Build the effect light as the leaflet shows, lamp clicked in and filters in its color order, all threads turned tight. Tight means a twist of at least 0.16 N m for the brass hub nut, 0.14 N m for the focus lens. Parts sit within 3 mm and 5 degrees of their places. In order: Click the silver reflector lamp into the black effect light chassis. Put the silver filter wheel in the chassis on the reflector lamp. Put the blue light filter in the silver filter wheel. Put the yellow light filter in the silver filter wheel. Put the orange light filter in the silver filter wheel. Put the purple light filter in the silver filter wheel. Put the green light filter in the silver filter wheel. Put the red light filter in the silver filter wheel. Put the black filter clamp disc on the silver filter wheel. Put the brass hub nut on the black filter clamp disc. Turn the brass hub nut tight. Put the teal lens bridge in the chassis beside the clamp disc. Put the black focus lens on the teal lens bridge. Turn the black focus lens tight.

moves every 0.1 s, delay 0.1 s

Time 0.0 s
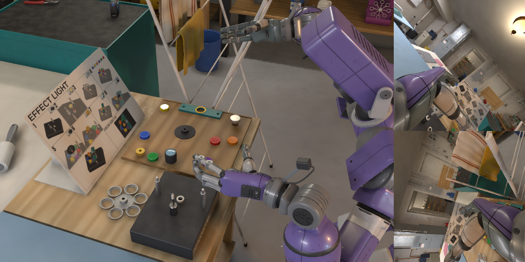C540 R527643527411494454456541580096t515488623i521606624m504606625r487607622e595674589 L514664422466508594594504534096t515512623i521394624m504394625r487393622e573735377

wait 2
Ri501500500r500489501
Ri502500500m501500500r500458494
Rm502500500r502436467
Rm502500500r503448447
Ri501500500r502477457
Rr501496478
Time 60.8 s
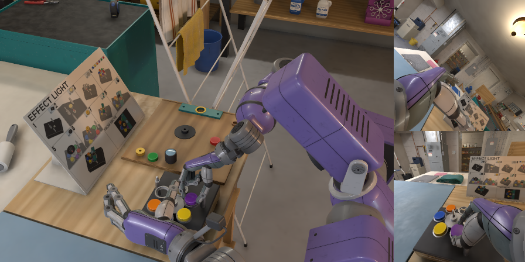C540 R496720441478584451409500542016t515525624i515568625m506544563r490542556e567677520 L476647381485508599599504515096t515512623i521394624m504394625r487393622e516718321

hold
hold
R500501501t502514496i502486496m500501499
Rt500505499i500495499m500501500
Rt500499500i500501500m500499500
R500499500t500499500m500499501
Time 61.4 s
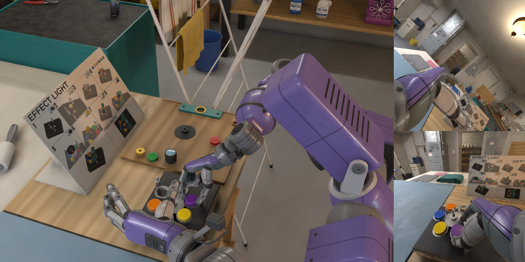C540 R496721441478585451409500542017t516524624i515568625m506545563r490542556e567678520 L476647381485508599599504515096t515512623i521394624m504394625r487393622e516718321

R500498500t500498500i501502500
R500495500t500498500i500502500
R499485502t500498500i500502500
R498476506500502500500t500498500i500503500m500500502r500499502
R492478521500509501500t500495500i500505500m500499506r500499505e510488504
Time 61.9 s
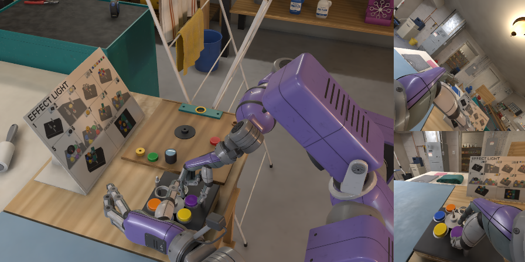C540 R496719441478585451409500542021t515521624i515571625m506544564r490542556e567676520 L476647381485508599599504515096t515512623i521394624m504394625r487393622e516718321

R486486537500515501500i500505500m500499507r500498506e514493507
R482496548499518501500m500500506r500499506e515501508
R481504551499519501500m500501505r500499505e513504507
R481511551500519500500
R482515549500519501500
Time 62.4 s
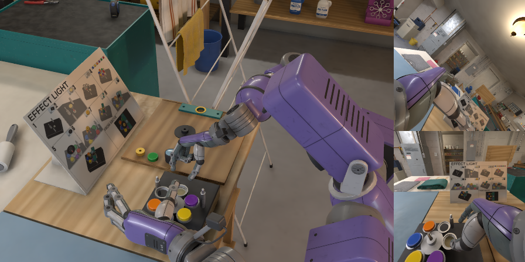C540 R489713459466584457422500562029t515516624i515577625m506543572r490540564e573674523 L476647381485508599599504515096t515512623i521394624m504394625r487393622e516718320

R482518549500519501500r500500501
R482521549499519501500
R482522547499519501500e498511500
R482523546500519501500e496508499
R482523545500518501500
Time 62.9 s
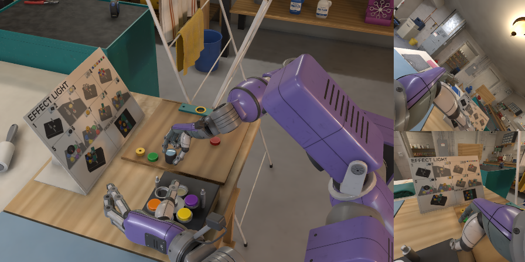C540 R479722485453583470446500584029t515516624i515577625m506544574r490540566e575680525 L476647381485508599599503515096t515512623i521394624m504394625r487393622e516718320

R483523544500517501500
R485520538500515501500
R488515528500512501500
R493508516
hold
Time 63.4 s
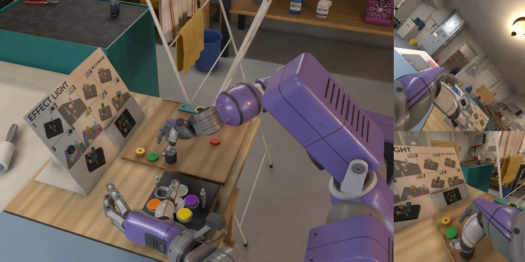C540 R471732506445582483471500596029t515516624i515577625m506544574r490540566e572685523 L476647381485508599599503515096t515512623i521394624m504394625r487393622e516718321

hold
hold
R496507498500501500500
R491515496
R488518496e487504493
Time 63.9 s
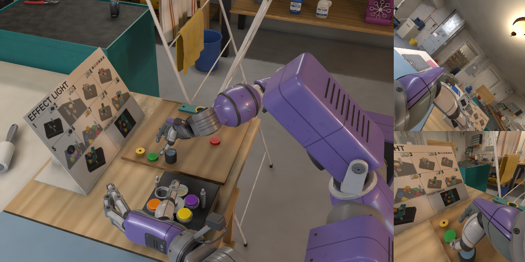C540 R470734507445582485473500596029t515516624i515577625m506544574r490540566e571686523 L476647381485508599599504515096t515512623i521394624m504394625r487393622e516718321

R490515497t500503500i500498500
R491512497t500508500i500492500
R493512498t500512500i500489500
R495507499t500504500i500496500
Rt501511498i501490498m500500498r500500498
